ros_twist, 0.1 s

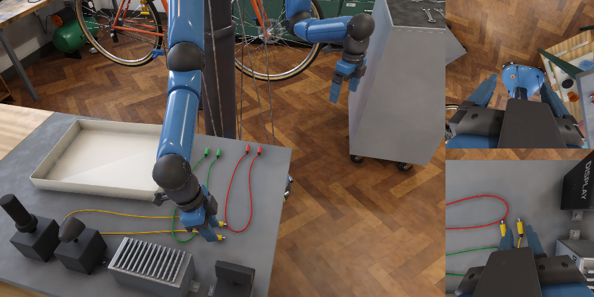R 546 -520 899, 21 23 -95, 75 -66 0, 30. L 447 114 981, 0 0 -100, 0 -100 0, 94. Base. Camera 914 -737 1573, -59 43 -68, 61 79 -4

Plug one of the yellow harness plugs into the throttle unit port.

right_twist: {linear: {x: 0.005, y: 0.000, z: -0.069}, angular: {x: 0.00, y: 0.00, z: 0.00}}
right_gripper: {position: 0.030}
left_twist: {linear: {x: 0.000, y: 0.000, z: 0.000}, angular: {x: 0.00, y: 0.00, z: 0.00}}
left_gripper: {position: 0.094}
cmd_vel: {linear: {x: 0.000, y: 0.000}, angular: {z: 0.00}}
